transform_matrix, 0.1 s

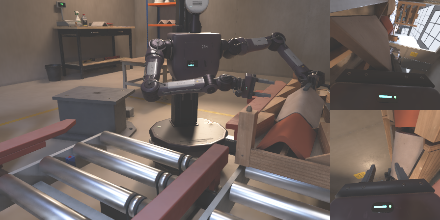R 485 241 637, 41 91 -10, -20 -2 -98, 56. L 442 473 597, 56 -80 -21, 18 -13 97, 31. Camera 1549 -483 919, -93 19 -31, 20 98 0
right matrix: 0.889 -0.205 0.409 0.485 -0.420 -0.015 0.907 0.241 -0.180 -0.979 -0.100 0.637; gripper: 0.056
left matrix: 0.811 0.181 0.557 0.442 0.581 -0.131 -0.803 0.473 -0.073 0.975 -0.211 0.597; gripper: 0.031

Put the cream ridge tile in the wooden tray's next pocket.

right matrix: 0.890 -0.204 0.409 0.485 -0.420 -0.015 0.907 0.241 -0.179 -0.979 -0.099 0.638
left matrix: 0.815 0.117 0.567 0.441 0.576 -0.064 -0.815 0.474 -0.059 0.991 -0.119 0.590; gripper: 0.000
